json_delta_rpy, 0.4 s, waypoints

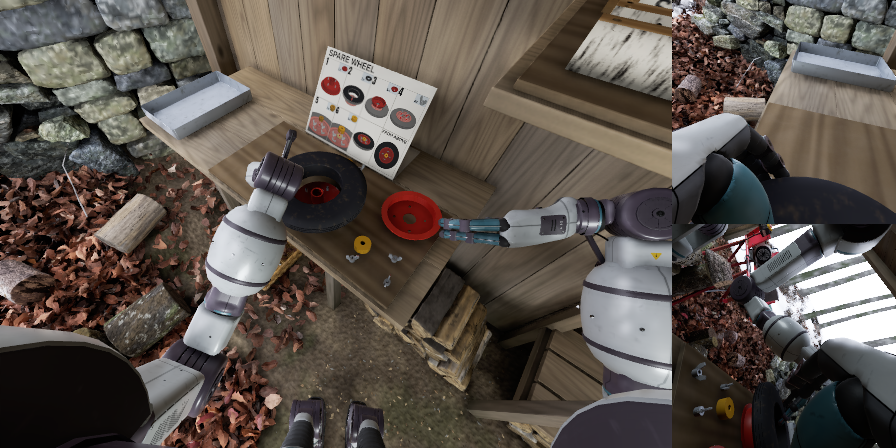R 451 -259 1050, 52 51 -69, -43 85 30, 119, tips 21 -14 152, 30 130 154, 6 130 155. L 647 222 946, 56 -21 -80, -17 -98 15, 65, tips 21 -15 153, 30 -100 155, 6 -102 154. Base. Head 5 56. Camera 112 6 1528, 55 5 -83, 9 -100 0

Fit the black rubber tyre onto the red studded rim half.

{"right": {"position": {"x": -0.6, "y": -0.4, "z": 0.5}, "rotation": {"roll": -0.1, "pitch": -0.2, "yaw": 0.0}, "thumb": {"thumb_x": -0.1, "thumb_y": 0.1, "thumb_z": 0.0}, "index": {"index_x": 0.0, "index_y": -0.1, "index_z": 0.0}}, "left": {"position": {"x": -6.6, "y": -2.1, "z": -5.3}, "rotation": {"roll": -2.2, "pitch": 0.6, "yaw": 0.0}, "grip": 0.42, "thumb": {"thumb_x": 13.4, "thumb_y": -54.8, "thumb_z": -18.0}, "index": {"index_x": -0.9, "index_y": 33.3, "index_z": -7.1}, "middle": {"middle_x": -0.1, "middle_y": 18.0, "middle_z": -3.9}}, "base": {"forward": -0.1, "left": 0.0, "turn_left": 0.0}, "head": {"pan": -0.2, "tilt": 0.0}}
